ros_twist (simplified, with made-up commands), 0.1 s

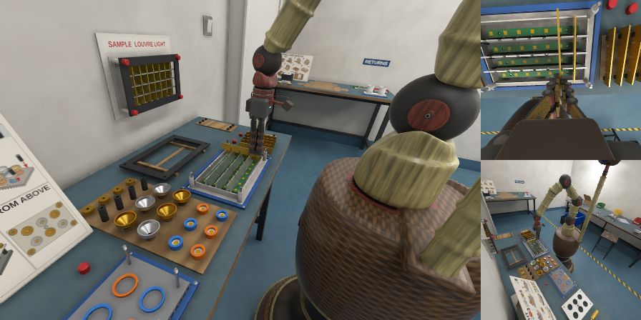R 411 -74 80, 0 1 -100, 16 -99 -1, 2. Base. Camera 149 530 412, 41 -76 -50, -86 -50 7

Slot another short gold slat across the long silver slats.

twist: {linear: {x: 0.000, y: 0.000, z: 0.000}, angular: {x: 0.00, y: 0.00, z: 0.00}}
gripper: {position: 0.000}
cmd_vel: {linear: {x: 0.000, y: 0.000}, angular: {z: 0.00}}
